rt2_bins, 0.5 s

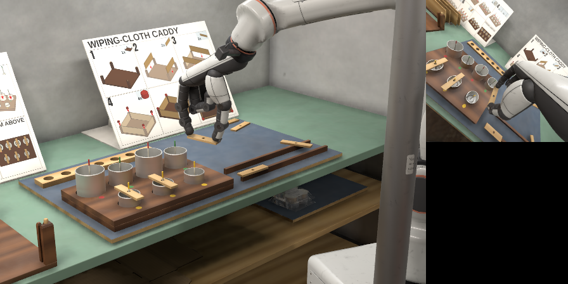R 427 316 933, 0 0 -100, 84 54 0, 32, tips 21 33 176, 22 109 178, 9 63 92, -14 60 82, -31 59 74. Base. Camera -908 773 1413, 89 -32 -34, -34 -94 -1

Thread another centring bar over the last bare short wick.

0 99 149 126 128 128 95 224 128 128 128 128 128 128 128 128 128 128 128 128 128 128 128 128 128 128
